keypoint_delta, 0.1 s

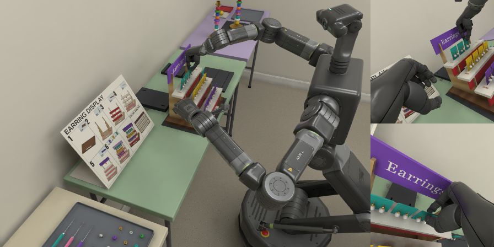R 28 738 1262, -15 99 6, -81 -16 57, 0, tips 15 36 124, 16 54 126, 7 45 63, -10 43 56, -22 41 51. L 15 753 931, -5 82 57, 54 50 -68, 30, tips 15 -25 125, 21 -70 126, 4 -69 125, -13 -70 121, -28 -72 109. Base. Camera 977, 0 66 75, 100 0 0

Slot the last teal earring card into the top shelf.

R500500500508501495493498505t500493500i498510499m500499506r500498505l500498505 L500500500503502497498497503t500500500i500500499m500500500r500500500l500500500 B500500500
